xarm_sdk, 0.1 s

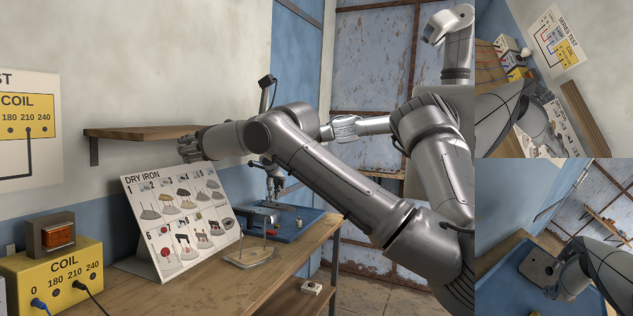R 767 -244 57, -1 0 -100, 19 -98 -1, 24, tips 14 23 134, 16 78 135, 7 47 81, -11 44 71. L 413 514 390, 81 -59 -8, -54 -78 31, 104, tips 9 10 133, 25 -112 135, 6 -113 135, -11 -113 131. Base. Camera -141 1058 448, 65 -75 -13, -75 -66 3
right.set_servo_cartesian([767.4, -244.4, 57.0, -179.7, 0.7, 11.0])
right.set_gripper_position(194)
right.move_thumb(14.0, 22.6, 134.1)
right.move_index(16.0, 78.0, 134.9)
right.move_middle(6.9, 46.9, 80.5)
right.move_ring(-10.7, 43.6, 71.3)
left.set_servo_cartesian([413.1, 514.2, 390.5, 104.0, -71.5, 40.7])
left.set_gripper_position(850)
left.move_thumb(8.8, 9.9, 133.1)
left.move_index(24.9, -112.5, 134.8)
left.move_middle(6.5, -112.6, 135.3)
left.move_ring(-11.4, -113.2, 131.3)
base.move(0.0, 0.0, 0.0)

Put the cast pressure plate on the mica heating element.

right.set_servo_cartesian([767.8, -245.3, 46.1, -180.1, 0.1, 11.2])
right.set_gripper_position(195)
right.move_thumb(14.1, 22.5, 134.1)
right.move_index(15.9, 78.2, 134.9)
right.move_middle(6.9, 46.9, 80.6)
right.move_ring(-10.7, 43.5, 70.5)
left.set_servo_cartesian([412.5, 514.1, 390.7, 103.7, -71.6, 41.0])
